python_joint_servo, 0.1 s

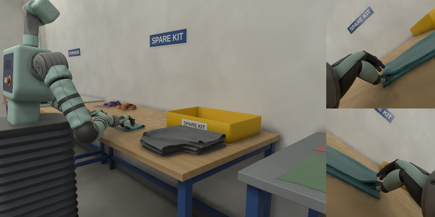R joints 15 32 -45 111 -27 -60 104, 489 -125 26, 64 17 -75, 77 -12 62, 22, tips 13 22 105, 17 56 105, 4 56 105. L joints 38 45 -77 115 -12 -91 139, 466 122 26, 64 -15 -76, -77 -14 -62, 22, tips 13 -22 105, 18 -56 105, 3 -56 105. Torso joints 254. Base. Camera -262 -1256 349, 66 74 -16, 75 -67 0
right.servo_j([0.267, 0.557, -0.785, 1.940, -0.466, -1.049, 1.815])
right.gripper.move(0.022)
right.move_thumb(0.013, 0.022, 0.105)
right.move_index(0.017, 0.056, 0.105)
right.move_middle(0.004, 0.056, 0.105)
left.servo_j([0.658, 0.784, -1.336, 2.009, -0.217, -1.586, 2.420])
left.gripper.move(0.022)
left.move_thumb(0.013, -0.022, 0.105)
left.move_index(0.018, -0.056, 0.105)
left.move_middle(0.003, -0.056, 0.105)
torso.move(0.254)
base.move(0.000, 0.000, 0.000)

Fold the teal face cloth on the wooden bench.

right.servo_j([0.235, 0.570, -0.782, 1.985, -0.449, -1.067, 1.799])
right.gripper.move(0.023)
right.move_thumb(0.012, 0.020, 0.104)
right.move_index(0.017, 0.057, 0.105)
left.servo_j([0.645, 0.798, -1.337, 2.043, -0.203, -1.604, 2.416])
left.gripper.move(0.025)
left.move_thumb(0.012, -0.019, 0.105)
left.move_middle(0.003, -0.057, 0.105)
